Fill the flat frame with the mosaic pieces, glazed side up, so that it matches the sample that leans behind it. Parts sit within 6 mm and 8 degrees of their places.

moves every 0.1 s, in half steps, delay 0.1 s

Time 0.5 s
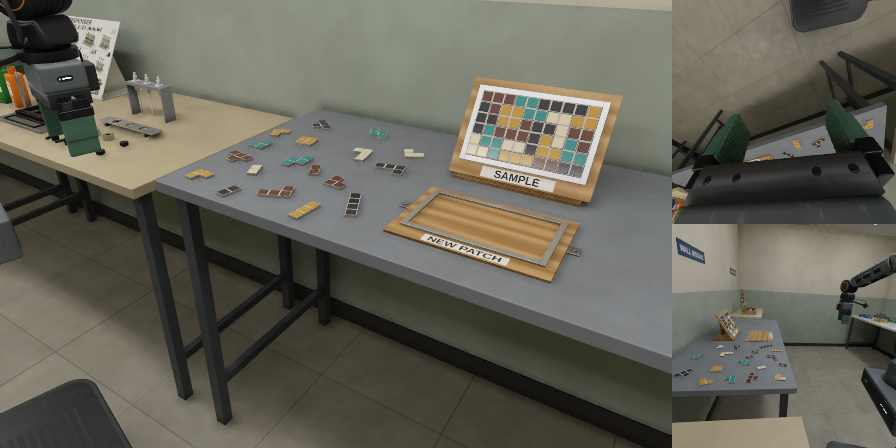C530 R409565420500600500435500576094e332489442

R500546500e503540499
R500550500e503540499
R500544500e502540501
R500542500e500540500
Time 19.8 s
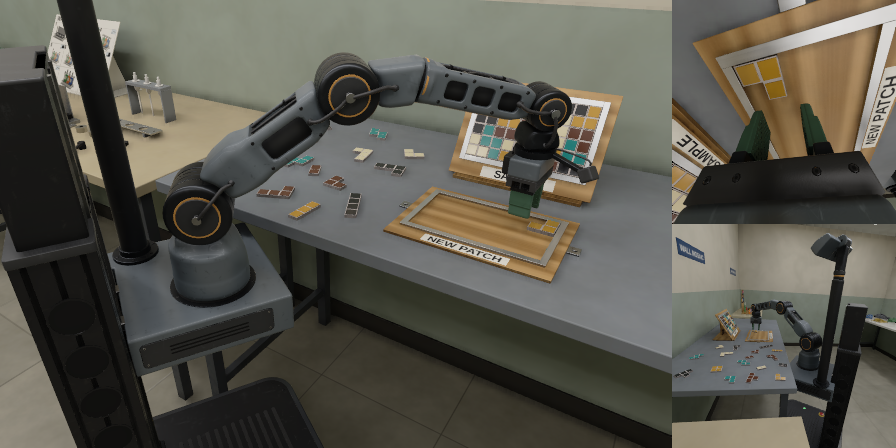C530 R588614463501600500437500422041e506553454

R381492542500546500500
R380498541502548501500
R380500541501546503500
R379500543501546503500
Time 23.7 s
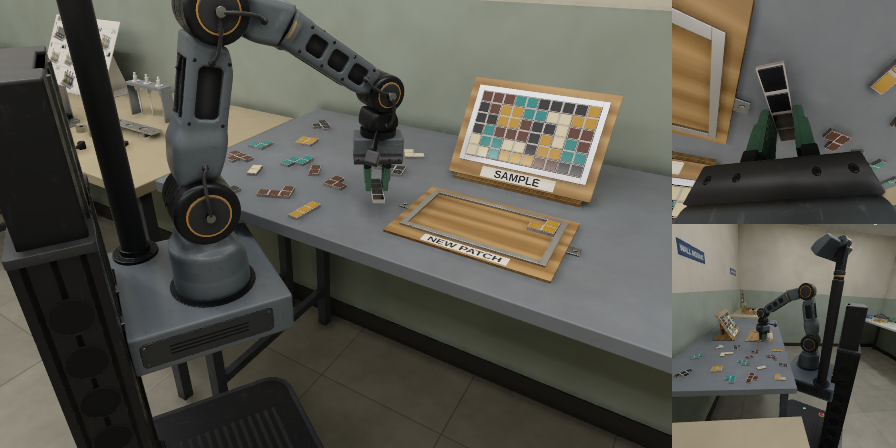C530 R528613486499600500401499490023e462524455

R610500474501454498500
R612500475501452498500
R610500474499454497500
R613502473499454497500
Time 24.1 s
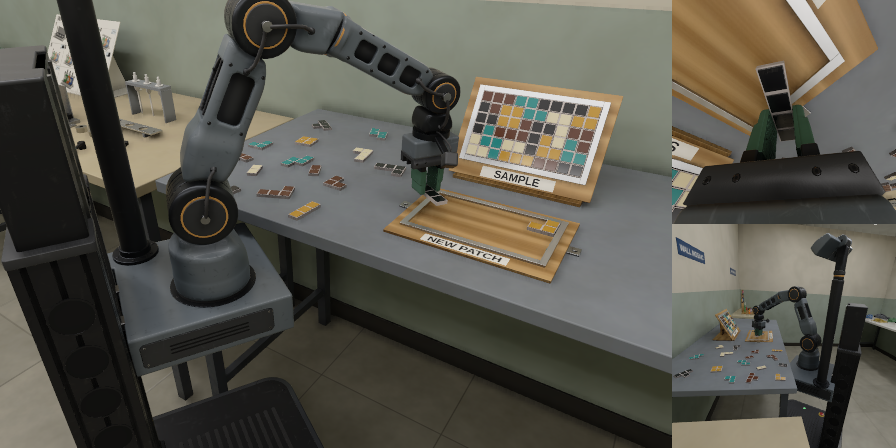C530 R550613481499600501409500459023e475529457

R613508473499454497500
R610514474499454497500
R600520477499458497500
R584524481501464498500
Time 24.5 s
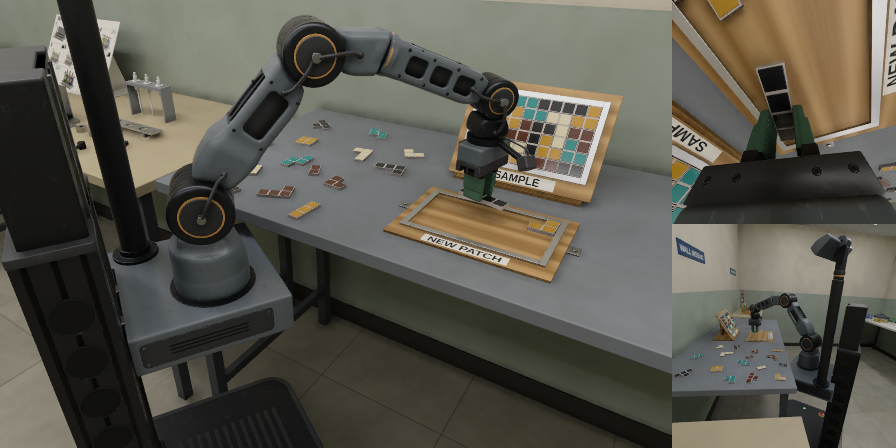C530 R577615474500600500431500428023e498545458

R561522487501474498500
R538516492501484498500
R517506498
hold
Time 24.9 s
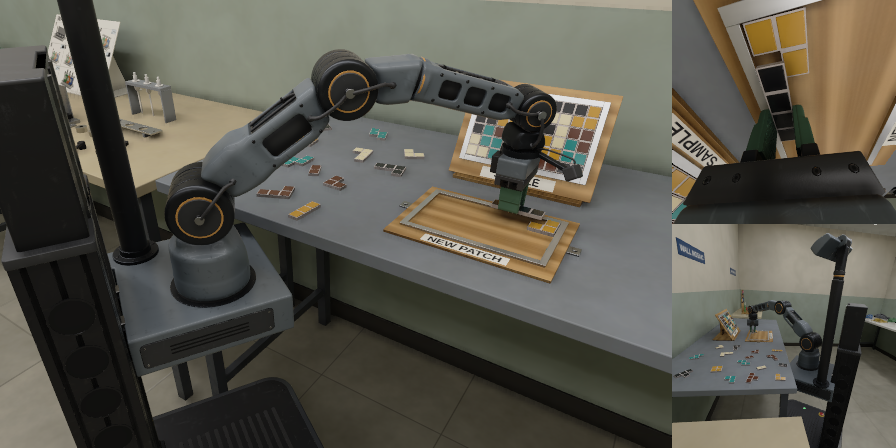C530 R588619471500600501444501417023e506554458

hold
hold
R500502500
hold
R499504502
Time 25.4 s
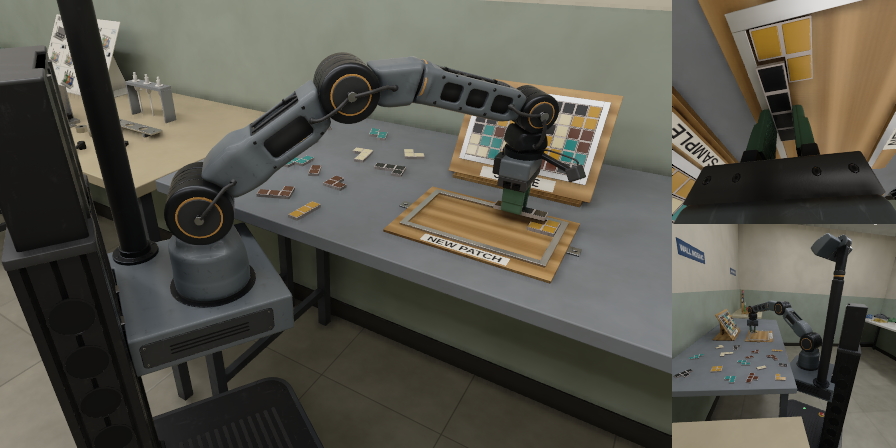C530 R589619471501600501444501417023e506554458

R499508502
R500510500
R500510500
R500508500
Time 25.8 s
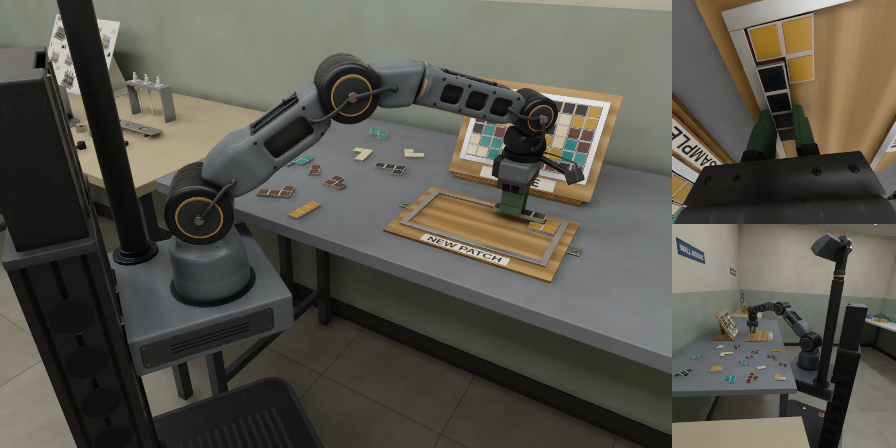C530 R589621471501600501444501417023e506554458

R500506500
hold
hold
hold
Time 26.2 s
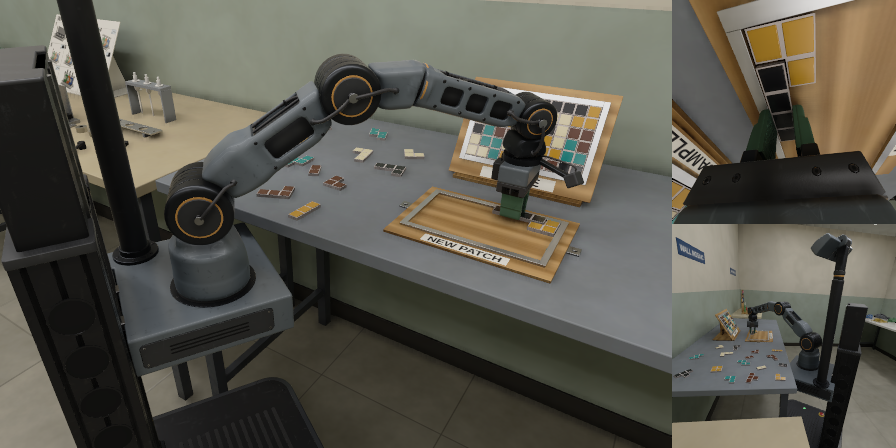C530 R588622471501600501444501417023e506554458

R503498499
R504500500500498500515
R503500499500498500506
hold
R500498500
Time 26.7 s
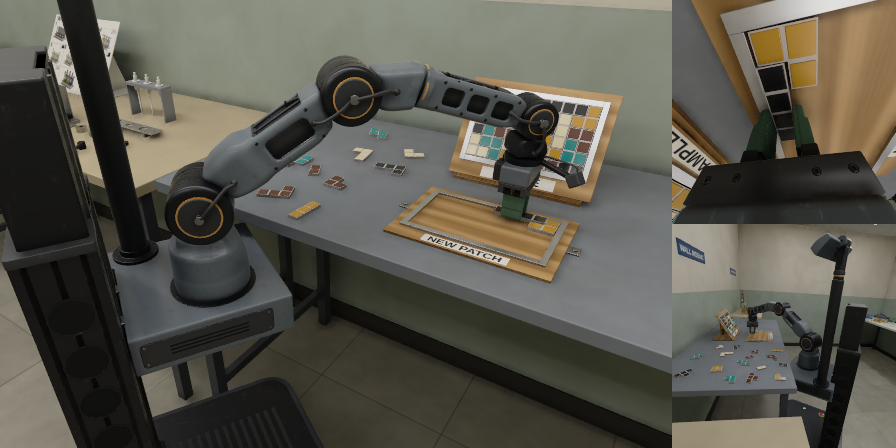C530 R589622471501600501445501416029e506555458

hold
hold
hold
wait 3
R500486500
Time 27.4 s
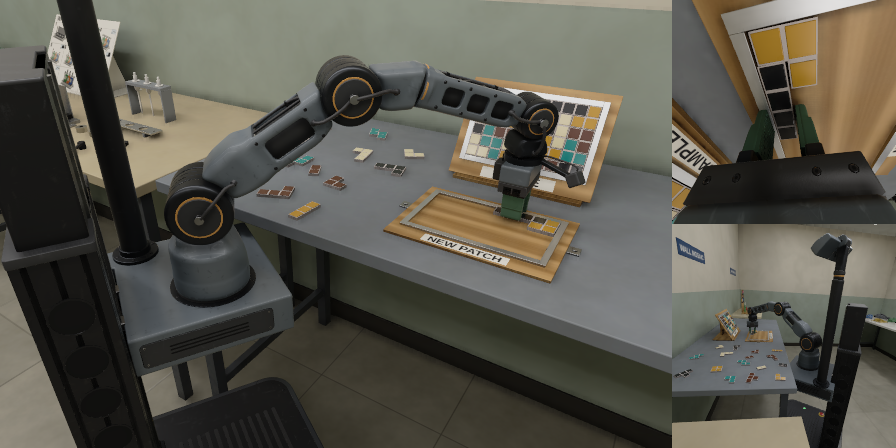C530 R589622471501600501445501417029e506555458

R497472501500502500537
R483464507500510500500
R465466516499518502500
R434474531499536502500
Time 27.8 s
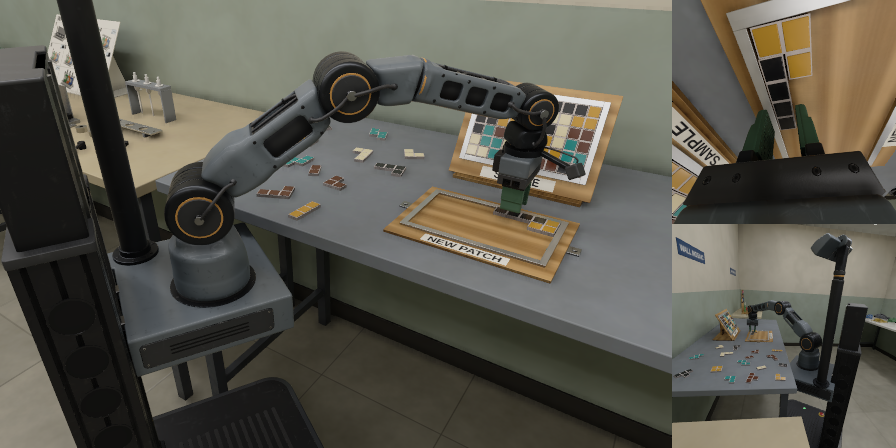C530 R587616472501600501441501419029e503550458

R406484546500552500500
R392492552500558500500
R389498553501560503500
R392502552501560503500
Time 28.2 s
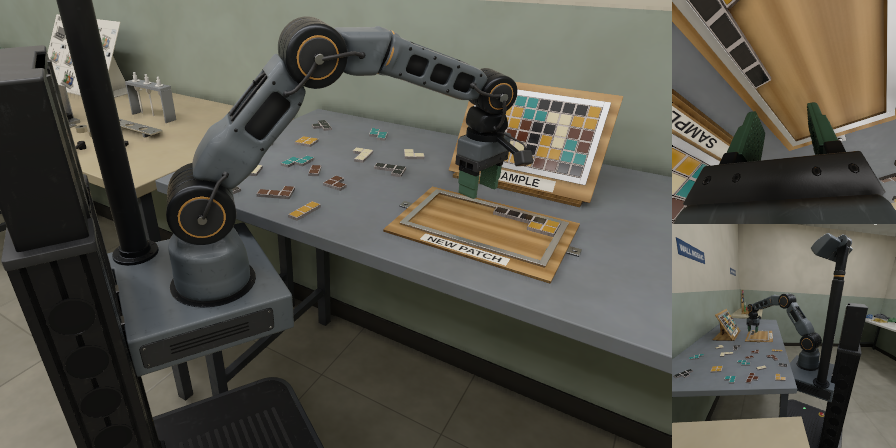C530 R566613482501600500415501448063e486536460

R392500552501560503500
R392500552501560503500
R392500552501560503500
R394500553501558503500
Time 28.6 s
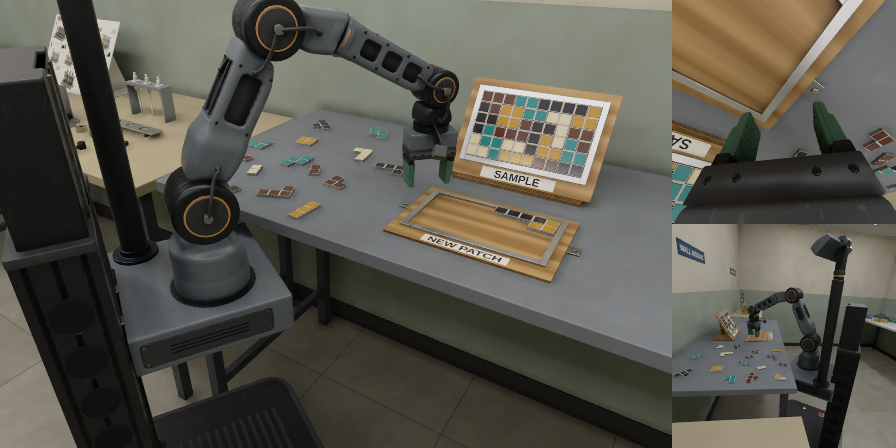C530 R543613494500600501400500491066e470528461

R394500553501558503500
R392500552499560502500
R392502552499560502500
R404510547501554503500
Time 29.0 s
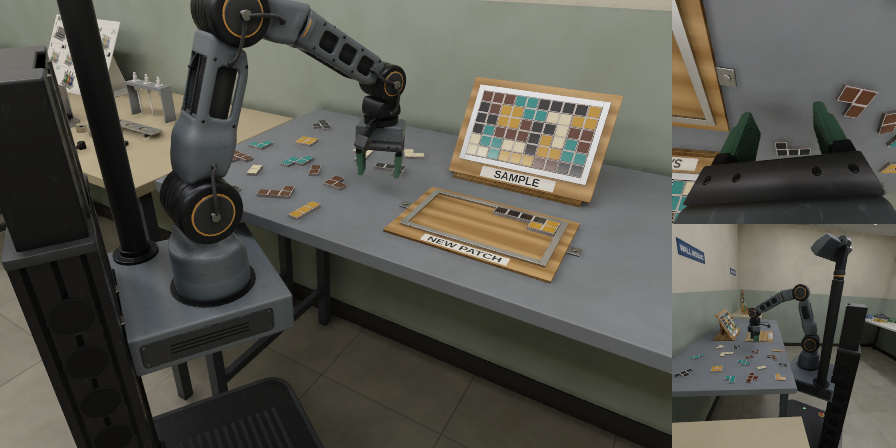C530 R522613504501600500405500530066e460524459

R421516540501544503500
R442516529501532503500
R463514519502520501500
R484508510
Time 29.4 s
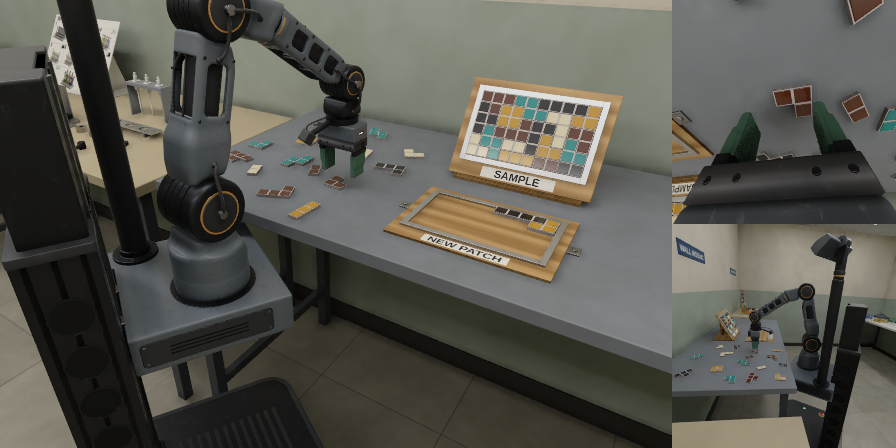C530 R503616513500600500421500561066e453523459

R495502504501502503500
hold
hold
R503512499500494500500
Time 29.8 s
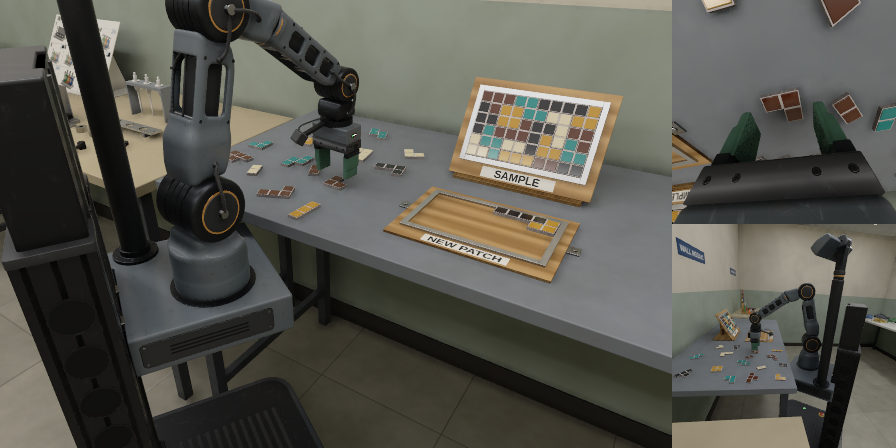C530 R502617514499600501423499563066e454523459

R503524499500490500500
R502528501
R500526500500496500489
R500518500
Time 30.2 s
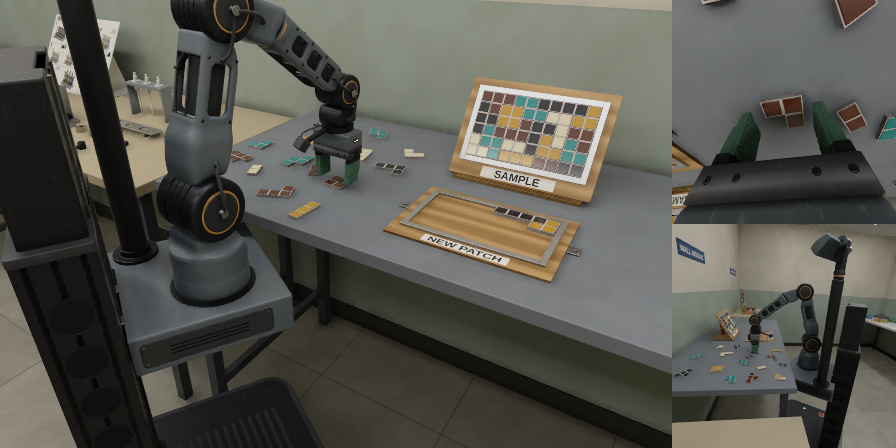C530 R503621514499600501420499560066e456524461

R500510500
hold
hold
R500500500500500500460
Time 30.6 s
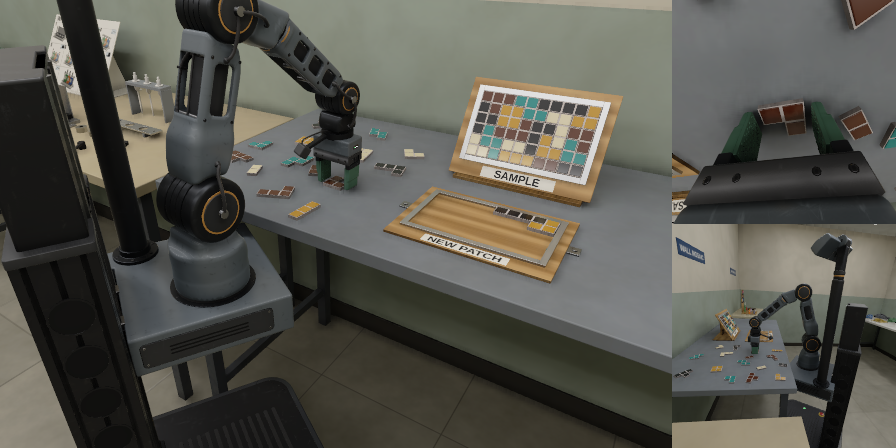C530 R503624514499600501419499559055e456524462

R500500500500500500460
R500500500500500500460
R500500500500500500490
R500500500500500500490
R500500500500500500490
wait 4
R501486498
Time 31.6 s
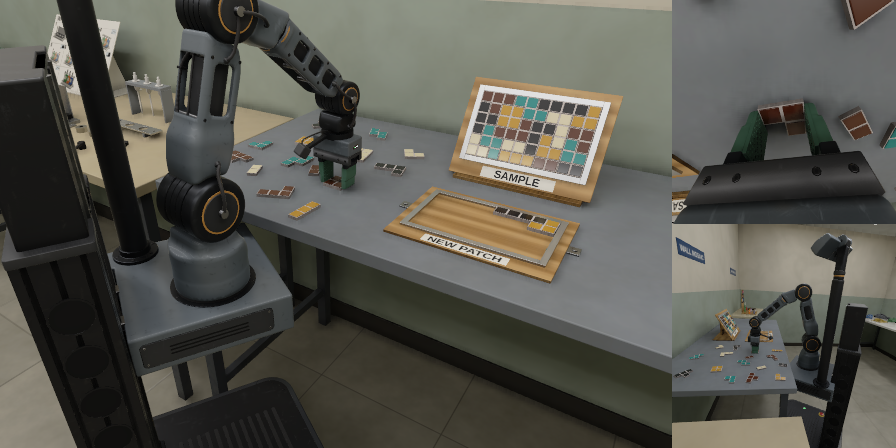C530 R502623514499600501419499559048e456524462

R503472499500502500500
R511464492500510500500
R524464483500522500500
R545468469500544500500
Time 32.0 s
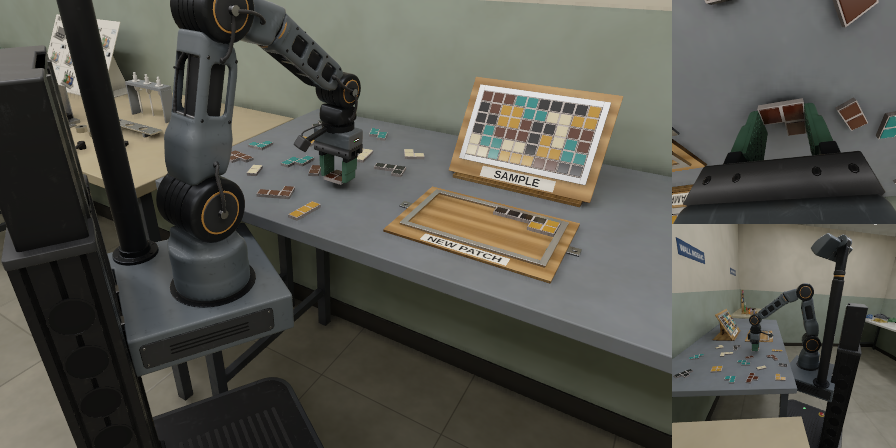C530 R504617513499600501423499563048e454523459

R563474456500562500500
R570484451500570500500
R571494449498570499500
R573500450498570499500
